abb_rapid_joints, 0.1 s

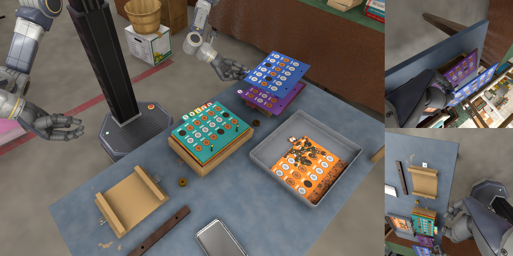R joints 61 60 -38 74 80 -106 119, 536 -352 213, 49 85 -20, -10 -18 -98, 19, tips 15 30 124, 24 64 125, 6 64 125, -10 40 66, -22 40 59. L joints 44 70 -109 93 1 -74 -88, 623 274 119, 93 31 18, -12 -20 97, 0, tips 16 -42 124, 23 -57 125, 7 -56 124, -10 -42 56, -22 -41 51. Torso joints 565. Base. Camera 1064 -380 727, -47 40 -79, 66 75 -2
T_ROB_R: MoveAbsJ [61.2,59.5,-37.6,74.0,80.1,-105.7,119.3], vmax, fine, tool0;
T_ROB_R: g_MoveTo 19.0;
T_ROB_R: Set_thumb [15.0,29.6,123.9];
T_ROB_R: Set_index [23.9,63.7,125.4];
T_ROB_R: Set_middle [6.2,63.6,125.4];
T_ROB_R: Set_ring [-9.8,40.1,66.1];
T_ROB_R: Set_little [-21.8,39.6,59.0];
T_ROB_L: MoveAbsJ [44.3,70.2,-109.0,93.2,1.1,-73.8,-88.2], vmax, fine, tool0;
T_ROB_L: g_MoveTo 0.0;
T_ROB_L: Set_thumb [16.0,-42.3,123.6];
T_ROB_L: Set_index [23.2,-56.7,125.4];
T_ROB_L: Set_middle [7.1,-55.7,124.1];
T_ROB_L: Set_ring [-9.7,-41.5,56.3];
T_ROB_L: Set_little [-21.8,-41.1,51.5];
Set_torso [565.1];
Set_base [0.0,0.0,0.0];

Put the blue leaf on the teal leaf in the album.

T_ROB_R: MoveAbsJ [61.2,59.5,-37.6,74.0,80.0,-105.7,119.2], vmax, fine, tool0;
T_ROB_R: g_MoveTo 19.1;
T_ROB_R: Set_thumb [15.2,29.5,123.9];
T_ROB_R: Set_index [24.2,64.5,125.5];
T_ROB_R: Set_middle [6.5,63.8,124.5];
T_ROB_R: Set_ring [-9.8,40.0,66.1];
T_ROB_R: Set_little [-21.6,39.6,59.1];
T_ROB_L: MoveAbsJ [39.6,69.0,-107.9,93.0,0.5,-77.6,-87.7], vmax, fine, tool0;
T_ROB_L: Set_thumb [22.2,-84.9,94.2];
T_ROB_L: Set_index [18.0,-31.1,112.0];
T_ROB_L: Set_middle [4.3,-36.6,113.4];
T_ROB_L: Set_ring [-10.7,-43.3,55.6];
T_ROB_L: Set_little [-21.6,-41.5,51.1];
Set_base [0.0,-0.2,0.0];
